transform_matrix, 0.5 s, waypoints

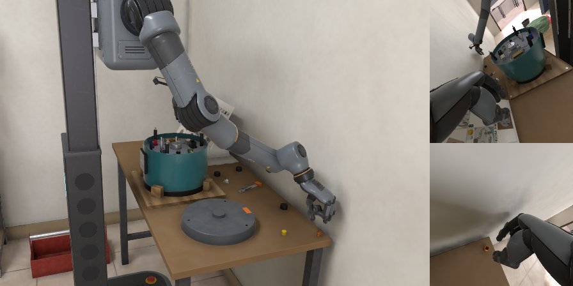R 558 -423 69, 0 1 -100, 60 -80 -1, 11, tips 17 27 123, 25 66 125, 6 43 74, -13 40 67. L 331 330 203, 0 0 -100, -17 99 0, 22, tips 17 -28 123, 25 -66 124, 6 -66 124, -13 -41 67. Base. Camera -178 -1300 682, 37 87 -33, 93 -37 5
right matrix: 0.802 0.598 0.002 0.558 0.598 -0.802 0.009 -0.423 0.007 -0.006 -1.000 0.069; gripper: 0.011; thumb: 0.017 0.027 0.123; index: 0.025 0.066 0.125; middle: 0.006 0.043 0.074; ring: -0.013 0.040 0.067
left matrix: -0.986 -0.167 0.000 0.331 -0.167 0.986 0.002 0.330 -0.001 0.002 -1.000 0.203; gripper: 0.022; thumb: 0.017 -0.028 0.123; index: 0.025 -0.066 0.124; middle: 0.006 -0.066 0.124; ring: -0.013 -0.041 0.067
base: 0.000 0.000 0.000

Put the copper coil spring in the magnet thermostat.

right matrix: 0.818 0.576 0.007 0.560 0.576 -0.818 0.001 -0.427 0.006 0.004 -1.000 0.063; middle: 0.006 0.044 0.074; ring: -0.013 0.040 0.066
left matrix: -0.986 -0.167 0.000 0.331 -0.167 0.986 0.002 0.330 0.000 0.002 -1.000 0.203
